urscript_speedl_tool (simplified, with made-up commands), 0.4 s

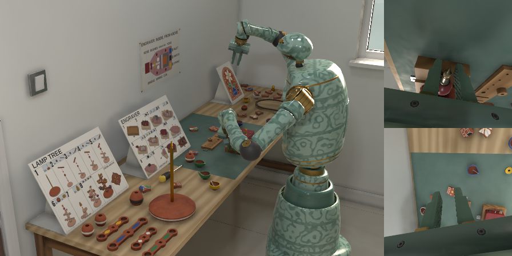R 247 702 2712, -16 96 21, 96 21 -21, 21. L 206 1029 2285, 16 91 38, -89 -4 46, 21. Base. Camera 1079, 0 38 93, 100 -1 0

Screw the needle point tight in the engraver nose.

right: speedl(in_tool([0.000, 0.000, 0.000, 0.00, 0.00, 0.00]), a=5)
right: rq_move(206)
left: speedl(in_tool([0.001, 0.000, 0.001, 1.27, 0.02, -0.55]), a=5)
left: rq_move(206)
set_base([0.000, 0.000, 0.000])
